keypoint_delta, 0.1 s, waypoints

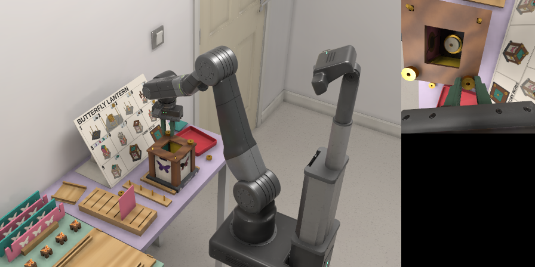R -119 1213 1670, 0 100 0, -95 0 30, 23. Base. Camera 1378, 0 59 81, 100 -1 0

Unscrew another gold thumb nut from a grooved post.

R500500499477501521523501480 B501501500
